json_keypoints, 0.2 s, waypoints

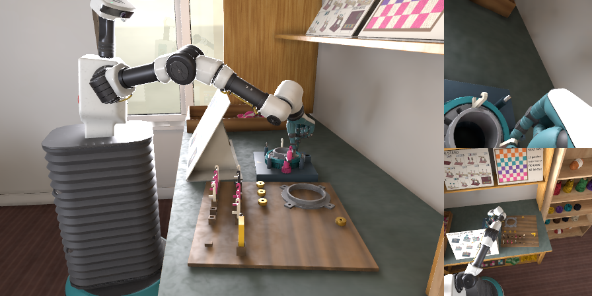R 653 -418 102, 4 1 -100, 77 64 4, 0, tips 15 37 124, 16 58 125, 7 45 62, -10 42 56, -22 41 51. Base. Camera 160 -1371 477, 22 91 -34, 97 -24 -2
{"arm": {"points": [648.9, -419.5, 222.0, 645.8, -424.8, 101.7, 661.1, -411.9, 102.4], "thumb": [15.5, 36.9, 123.7], "index": [16.5, 58.4, 125.3], "middle": [6.8, 44.7, 62.5], "ring": [-10.3, 42.4, 56.1], "little": [-21.8, 41.5, 51.1]}, "base": [0.0, 0.0, 0.000]}

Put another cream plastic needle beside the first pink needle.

{"arm": {"points": [648.5, -420.1, 231.8, 644.9, -425.8, 111.5, 661.2, -412.1, 112.3], "thumb": [16.5, 34.9, 123.7], "index": [16.5, 58.1, 125.4], "middle": [6.8, 44.7, 62.4], "ring": [-10.5, 42.2, 56.2], "little": [-21.1, 40.7, 51.0]}}
